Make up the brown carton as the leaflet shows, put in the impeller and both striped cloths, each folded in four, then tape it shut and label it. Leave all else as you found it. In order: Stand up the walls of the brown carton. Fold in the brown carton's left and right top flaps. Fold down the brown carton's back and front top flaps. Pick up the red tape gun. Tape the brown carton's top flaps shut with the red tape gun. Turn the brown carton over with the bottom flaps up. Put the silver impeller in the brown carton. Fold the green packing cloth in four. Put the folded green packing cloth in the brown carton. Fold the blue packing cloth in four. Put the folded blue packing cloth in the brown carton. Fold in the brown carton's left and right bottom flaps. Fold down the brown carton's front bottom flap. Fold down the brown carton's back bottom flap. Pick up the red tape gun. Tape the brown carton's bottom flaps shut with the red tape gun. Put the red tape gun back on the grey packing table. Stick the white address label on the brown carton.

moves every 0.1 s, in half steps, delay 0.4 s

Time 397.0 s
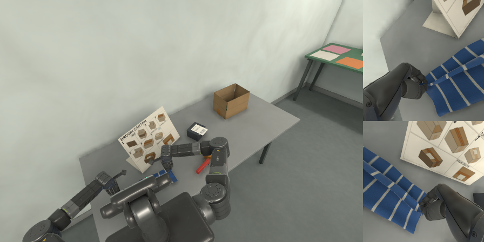C542 R454759407519592467455538581000t514547621i517557626m503554624r487549622l473551610e533687391 L380758373518594470548465419000t517454622i520441626m504446624r487448622l472446609e348689297

R494510506482500490500l500499500 L498512504489500494500i492516493
R496510507482500490500t503525486 L498512504489500494500i495519491
R495512509481500489500 L496512503491500495500m501507497r500501500
R496510507482500490500 L496512503491498495500l501501500
L499506502
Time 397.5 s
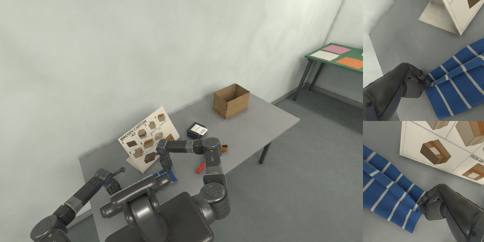C542 R453762410528582450460557572000t516547621i523556626m504553625r487549622l473551610e523688392 L378762375523589461546455423000t514448620i525444626m504448623r487450622l472448609e352690301

L500502500498500499500
R501498498m501491496
hold
hold
R500496500t502520490i497482492m501493497r500501500l500501500e496492503 Lt504484491i495517493m500506497r500499500l500499500
